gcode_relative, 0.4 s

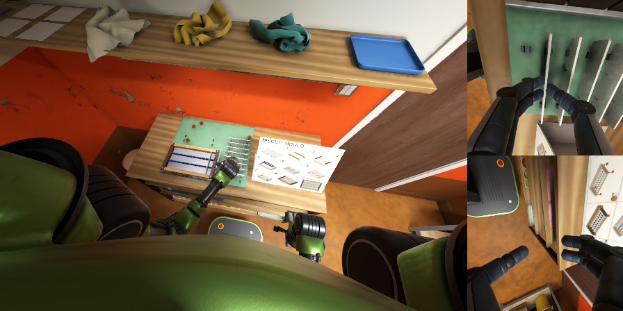R 186 -223 972, 38 0 -93, 93 -1 38, 45, tips 0 -32 130, 12 31 130, -12 30 130. L 428 80 867, 0 0 -100, 100 -1 0, 0, tips 0 9 146, 12 -8 148, -12 -8 148. Base. Camera 93 11 1754, 45 8 -89, 18 -98 0

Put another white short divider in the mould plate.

T2 G91 G1 X0.2 Y0.5 Z14.6 A0.0 B0.0 C0.0 S0.5
T2 M100 (thumb) 0.0 -7.2 -4.3
T2 M100 (index) 0.0 5.1 -3.5
T2 M100 (middle) 0.0 5.1 -3.5
